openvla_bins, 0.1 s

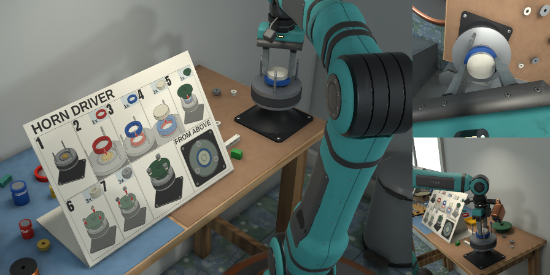R 184 -170 1398, 0 82 58, -97 -13 19, 52. Base. Camera 818, 0 -82 -58

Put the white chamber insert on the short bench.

128 123 125 128 128 128 98 128 128 128
